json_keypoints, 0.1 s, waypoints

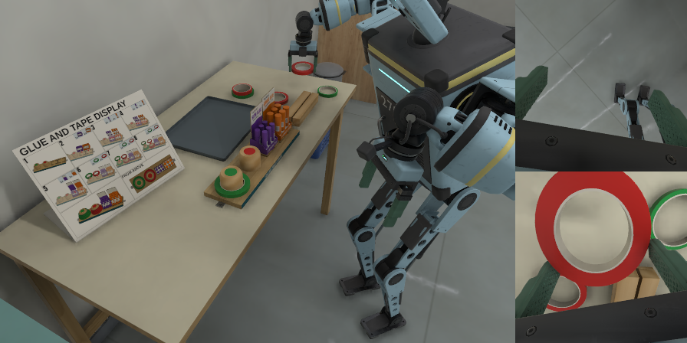R 142 -657 109, -2 -2 -100, -90 43 1, 97. L 395 341 286, 20 1 -98, -12 -99 -3, 110. Base. Camera 779 807 833, -21 -74 -64, -96 29 -3
{"right": {"points": [144.8, -654.7, 228.5, 194.8, -681.8, 107.7, 89.1, -631.3, 109.4]}, "left": {"points": [370.6, 340.2, 403.1, 387.2, 276.6, 283.5, 402.4, 405.4, 287.6]}, "base": [0.0, 0.0, 0.000]}

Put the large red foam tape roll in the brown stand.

{"right": {"points": [165.2, -608.6, 288.4, 213.9, -634.0, 167.0, 108.8, -585.5, 169.9]}, "left": {"points": [370.2, 340.0, 403.1, 387.3, 276.3, 283.7, 403.4, 405.0, 287.8]}, "base": [0.0, 0.6, 0.000]}
